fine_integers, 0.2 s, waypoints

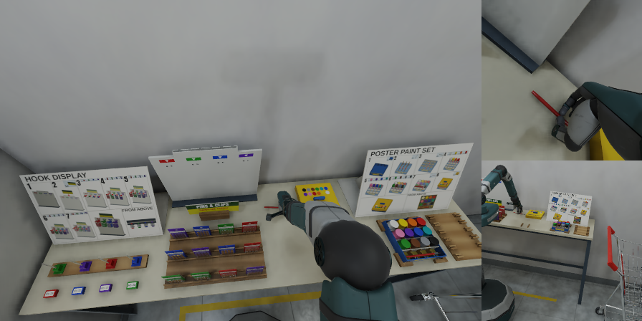R 173 614 -4, 3 -1 -100, 16 99 0, 0, tips 18 36 106, 19 54 107, 7 44 67. Base. Head 83 52. Camera -51 248 825, 8 62 -78, 99 -12 0
17264,61380,-406,2422,30972,-39,0,1767,3629,10586,1891,5368,10740,671,4392,6742,0,0,0,14484,8991

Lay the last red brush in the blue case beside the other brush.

17272,61391,-526,2431,30957,-59,0,1838,3910,10487,1893,5170,10651,667,4386,6629,1,0,0,14477,8990
